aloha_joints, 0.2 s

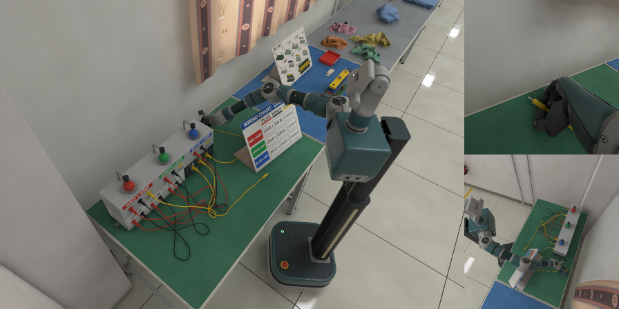R joints 74 41 -122 48 -131 38 -40, 690 -465 -1, 45 9 -89, 16 -99 -2, 11, tips 17 29 106, 17 65 108, 6 43 74, -10 40 66, -21 39 60. Torso joints 748. Base. Camera 499 803 1249, 0 -65 -76, -100 -5 5
[1.296, 0.715, -2.127, 0.844, -2.284, 0.665, -0.691, 0.11, 0.017, 0.029, 0.106, 0.017, 0.065, 0.108, 0.006, 0.043, 0.074, -0.010, 0.040, 0.066, -0.021, 0.039, 0.060, 0.748, 0.000, 0.000, 0.000]

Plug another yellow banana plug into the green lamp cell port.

[1.278, 0.701, -2.125, 0.817, -2.282, 0.653, -0.689, 0.12, 0.017, 0.029, 0.106, 0.017, 0.065, 0.107, 0.006, 0.044, 0.074, -0.010, 0.040, 0.066, -0.021, 0.039, 0.059, 0.748, 0.000, 0.000, 0.000]
